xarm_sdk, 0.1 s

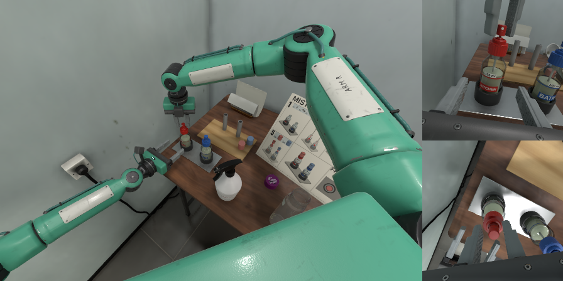R 660 -78 158, 0 0 -100, -30 -95 0, 30. L 616 -21 82, 58 -80 -13, -81 -59 0, 73. Base. Head -18 49. Camera 130 -24 667, 62 -20 -76, -31 -95 0
right.set_servo_cartesian([659.8, -78.2, 158.1, -180.0, 0.1, -17.3])
right.set_gripper_position(229)
left.set_servo_cartesian([616.2, -21.5, 81.8, 179.6, -82.8, -53.7])
left.set_gripper_position(560)
base.move(0.0, 0.0, 0.0)
head.move(-18.3, 49.4)

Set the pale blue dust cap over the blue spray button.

right.set_servo_cartesian([659.4, -79.5, 172.0, -179.9, 0.1, -17.3])
left.set_servo_cartesian([616.3, -21.5, 81.7, 179.6, -82.8, -53.7])
